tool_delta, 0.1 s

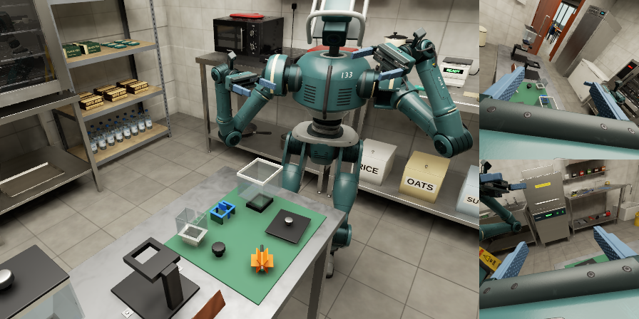R 64 343 1044, 67 7 -74, -74 -4 -67, 110. L 367 241 931, -90 7 -42, -42 -30 86, 110. Base. Camera 738, -1 51 86, 100 2 0

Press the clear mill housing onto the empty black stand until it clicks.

R500500500 L500500500 B499485515
